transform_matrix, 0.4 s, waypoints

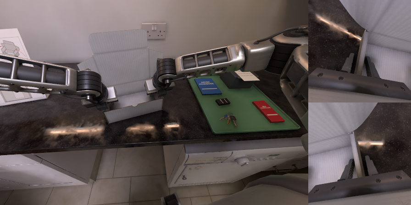R 518 -136 26, 50 3 -86, 6 -100 0, 34. L 507 86 26, 50 3 -86, 5 -100 0, 34. Base. Head -15 46. Camera 118 -21 392, 67 -18 -72, -26 -96 0
right matrix: 0.863 0.057 0.503 0.518 0.048 -0.998 0.032 -0.136 0.504 -0.004 -0.864 0.026; gripper: 0.034
left matrix: 0.862 0.050 0.505 0.507 0.043 -0.999 0.026 0.086 0.505 -0.001 -0.863 0.026; gripper: 0.034
base: 0.000 0.000 0.000
head: -0.267 0.801

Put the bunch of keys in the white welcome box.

right matrix: 0.882 0.050 0.469 0.475 0.045 -0.999 0.022 -0.151 0.469 0.001 -0.883 0.113
left matrix: 0.878 0.049 0.475 0.469 0.039 -0.999 0.031 0.089 0.476 -0.009 -0.879 0.109
head: -0.265 0.800
